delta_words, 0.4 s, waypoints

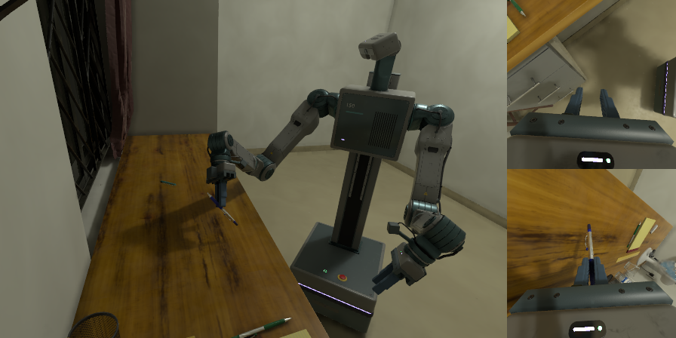R -75 474 789, 8 76 -65, 58 -57 -58, 9. L 365 564 570, -52 85 5, 38 17 91, 32. Camera 1338, 3 40 91, 100 -6 0

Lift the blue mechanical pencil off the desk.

R right 41 down 17 near 55 tipaway 4 cw 13 tipright 28 close 9 L left 103 up 29 away 16 tipnear 1 cw 5 tipleft 7 close 12
